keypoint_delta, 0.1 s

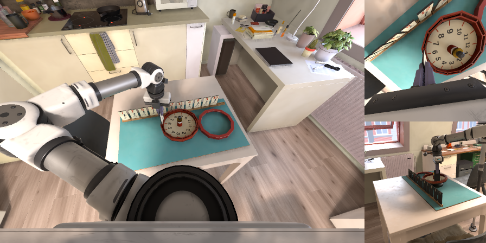R -108 518 429, 0 100 0, 99 0 -12, 3. Base. Head 0 54. Camera 1421, 0 81 59, 100 0 0

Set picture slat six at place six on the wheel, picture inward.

R500505500504500501496500502
